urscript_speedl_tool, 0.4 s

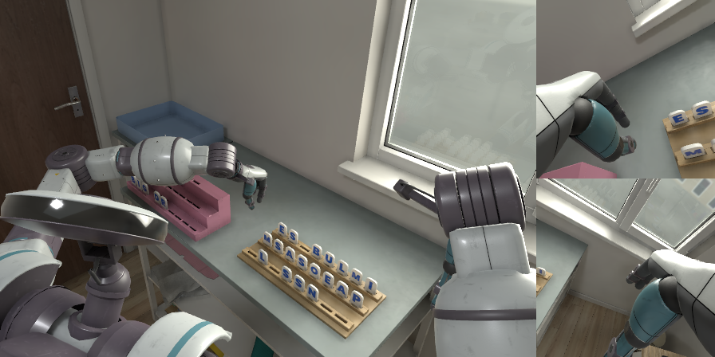R 330 490 468, 1 100 0, 81 -1 58, 119, tips 21 -14 152, 30 130 154, 6 130 155. L -31 780 1094, 5 100 7, -56 9 -83, 7, tips 21 -38 153, 23 -78 155, 8 -54 93. Camera 1738, 1 53 85, 100 -1 0

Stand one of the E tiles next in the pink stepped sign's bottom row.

speedl(in_tool([0.000, 0.000, 0.000, 0.00, 0.00, 0.00]), a=5) # right
rq_move(0) # right
set_thumb([0.000, 0.000, 0.000]) # right
set_index([0.000, 0.000, 0.000]) # right
set_middle([0.000, 0.000, 0.000]) # right
speedl(in_tool([0.182, -0.043, 0.089, 0.00, 0.00, -0.02]), a=5) # left
rq_move(239) # left
set_thumb([0.000, 0.000, 0.000]) # left
set_index([0.000, 0.000, 0.000]) # left
set_middle([0.000, 0.000, 0.000]) # left
